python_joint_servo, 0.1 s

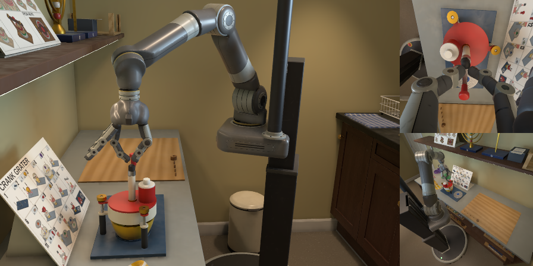R joints -66 32 -5 83 -19 77 18, 343 541 277, 0 0 -100, 93 36 0, 3, tips 0 -14 176, 30 121 161, 0 12 179, -30 121 160. Torso joints 790. Base. Camera -135 1535 672, 24 -93 -28, -96 -26 3
arm.servo_j([-1.151, 0.555, -0.089, 1.455, -0.325, 1.338, 0.312])
arm.gripper.move(0.003)
arm.move_thumb(0.000, -0.014, 0.176)
arm.move_index(0.030, 0.121, 0.161)
arm.move_middle(0.000, 0.012, 0.179)
arm.move_ring(-0.030, 0.121, 0.160)
torso.move(0.790)
base.move(0.000, 0.000, 0.000)

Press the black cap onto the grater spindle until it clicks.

arm.gripper.move(0.000)
arm.move_thumb(0.000, -0.009, 0.176)
arm.move_index(0.030, 0.124, 0.157)
arm.move_middle(0.000, 0.006, 0.179)
arm.move_ring(-0.030, 0.125, 0.157)
